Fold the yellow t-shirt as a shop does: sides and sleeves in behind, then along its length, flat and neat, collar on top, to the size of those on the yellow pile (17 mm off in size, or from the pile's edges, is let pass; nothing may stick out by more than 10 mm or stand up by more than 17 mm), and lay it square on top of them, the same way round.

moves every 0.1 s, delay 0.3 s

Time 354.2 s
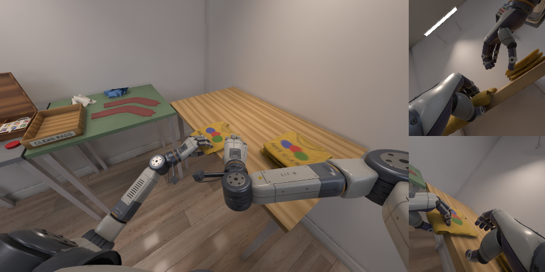C540 R526600342510576564511435576062t515508624i521585625m504585625r487586622l473588609e601564288 L508612359581542540463591482017t515473625i521440626m504442626r488440622l472441609e418632270 E517540

L498499499t500493500i500507500m500507499r500506500l500505500
Li500508498m500508498r500506499l500504500
Lt500496499i500508498r500506499
Lt501488497i500506498m501505497
Lt502480495i499509497m501507497r500502500
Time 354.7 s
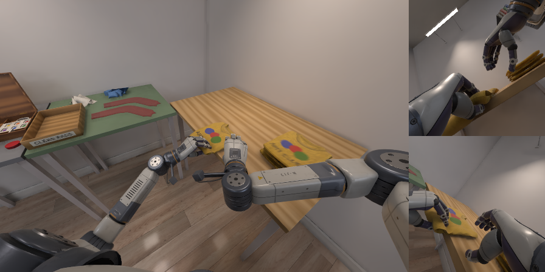C540 R526600342510576564511435576062t515508624i521585625m504585625r487586622l473588609e601564288 L506612359582541541463591482009t515470626i521446627m504447627r487448622l472449609e417632269 E517540

Lt503473491i498512495m501508495
Lt503473491i498513495
Lm501509495
hold
hold
R501500501500499500500t500489500i500511500m500512500r500511500l500508497 L501499500
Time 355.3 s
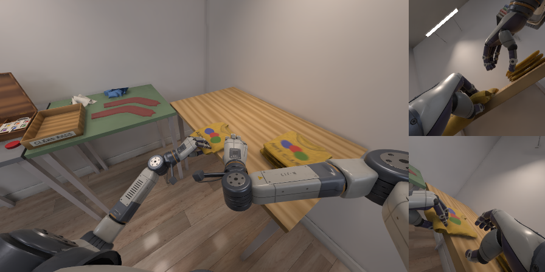C540 R526600342510576564511435576062t515508624i521585625m504585625r487586622l473588609e601564288 L506612359582541541463591482006t514468626i520447626m504448627r487451622l472451609e417632269 E517540

R502500502500497500500t500484500i500514501m500517500r500514500l500512495 L501497500
R503500502500496500500t500486500r500512499l500510496 L501494500
R503501502500496501500i500506500r500507499 L501493501
R503501503500495501500l500502499e510494494 L501491501
R503501504500494500500r500502500l500502499 L501490501
R504500504500493500500 L501490500
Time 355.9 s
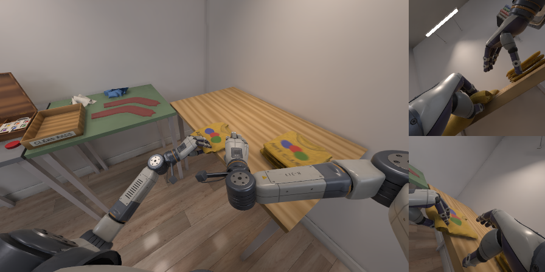C540 R527600343507576564508435576093t515492624i521600626m504601625r487600622l473599605e603563287 L507610359582541540463591482006t514468626i520447626m504448627r487451622l472451609e417632270 E517540

R504500504500493500500 L502490500500500499500
R504500504500492500500 L502488501
R505500504500492500500 L502488502
R505500504500492500500 L502488502
R504500504500492500500 L502488501
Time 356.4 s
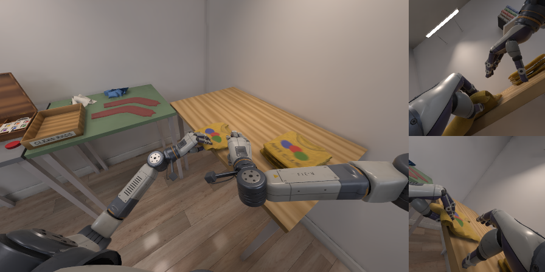C540 R528600345500577564499436577094t515492624i521600626m504602625r487603621l472602604e609561283 L508605359582540540464591482006t514468625i520447626m504448627r487452622l472451609e415630273 E517540

R504501505500492501500 L502487501
R505501505500492501500 L503488502e492492511
R505500504500493500500 L503489502
R504500504500493500500e510493491 L503489502
R504500504500493500500 L503490502
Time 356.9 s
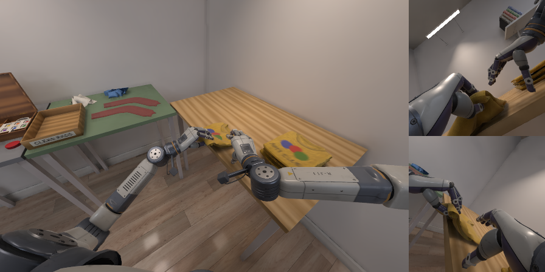C540 R530600347490577563488436576094t515492624i521600626m504602625r487603621l472602604e616559277 L509598360582540541464591482006t514468625i520447626m504448627r487452622l472451609e413627277 E517540

R504500504500494500500 L503490502
R503500503500494500500 L503492501
R503500503500495500500 L503492501
R503500502500496500500 L502494501
R502500502500497500500 L501495502
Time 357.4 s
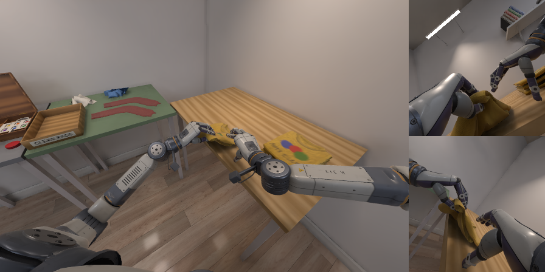C540 R532601349482577562479436574094t515492624i521600626m504602625r487603621l472602604e621557272 L510593361582540541464591482006t514468625i520447626m504448627r487452622l472451609e410624282 E517540

L501497501
hold
R500500500
hold
hold
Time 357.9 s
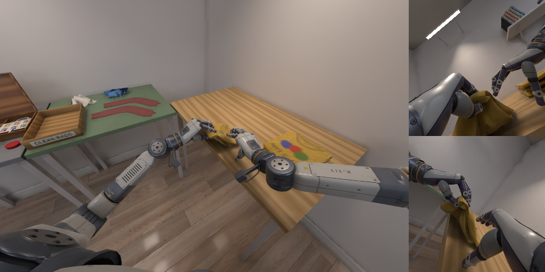C540 R533601350479577561475436572094t515492624i521600626m504602625r487603621l472602604e623556270 L511590362582540541464592482006t514468625i520447626m504448627r487452622l472451609e409621285 E517540

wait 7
R498500502500499501500
R496501505499499502500
R494501508499499503500
R493501509499499504500
R492501510499499504500
R492501512499500504500e493502508
R491501514499500504500
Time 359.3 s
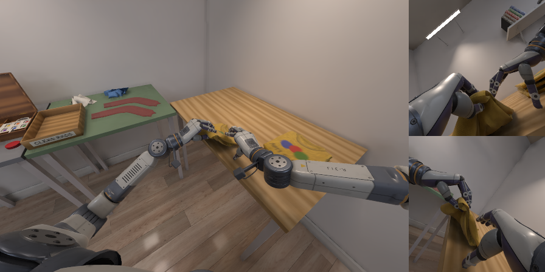C540 R531601353476577559476436573094t515492624i521600626m504602625r487603621l472602604e622557271 L511591362582540541464591482006t514468625i520447626m504448627r487452622l472451609e409621285 E517540

R490502515499500504500
R490502516499500504500
R491501517499500504500
R491500517500500503500
R492500517500501503500
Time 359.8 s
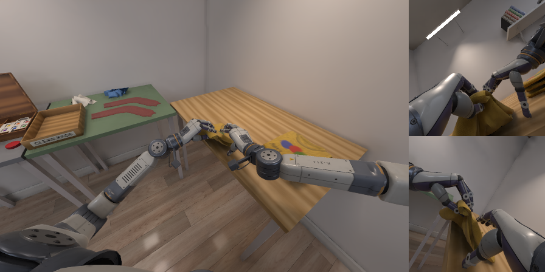C540 R526602360470576558480436574094t515492624i521600626m504602625r487603621l472602604e618560276 L511591362582540541464591482006t514468625i520447626m504448627r487452622l472451609e409621285 E517540

R492501517e488503510
R493501517499501502500e488501510
R494500515499501502500e490501508
R495500513500501502500e491501507
R496500511500502502500e492501506
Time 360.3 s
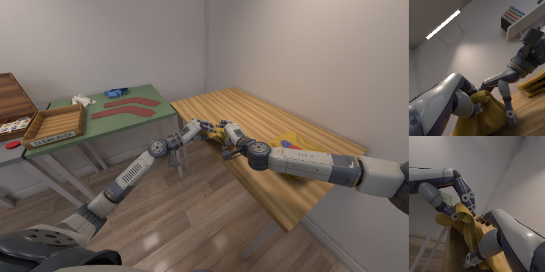C540 R522602369466575557484436575094t515492624i521600626m504602625r487603621l472602604e612563281 L511591362582540541464591482006t514468625i520447626m504448627r487452622l472451609e409621285 E517540

R497500509e493502505
R498500506
R499500502
hold
hold
